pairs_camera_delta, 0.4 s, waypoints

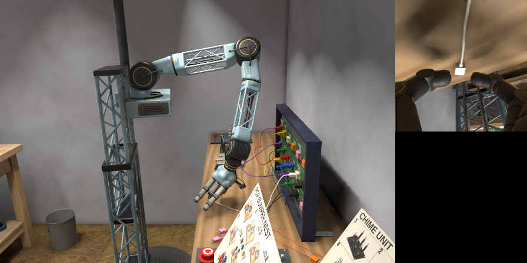R 88 307 1498, -32 82 47, -62 19 -76, 29, tips 0 -28 157, 30 125 157, 0 25 159, -30 119 162. Base. Camera 753, -5 -96 -28

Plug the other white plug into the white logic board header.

position x=-13 y=+26 z=+19 rotation rx=-0.5 ry=-0.1 rz=+0.2 grip=+1 thumb thumb_x=+0 thumb_y=-1 thumb_z=+0 index index_x=+0 index_y=+0 index_z=+0 middle middle_x=+0 middle_y=+0 middle_z=+0 ring ring_x=+0 ring_y=+6 ring_z=-6 | base forward=+0 left=+0 turn_left=+0.0
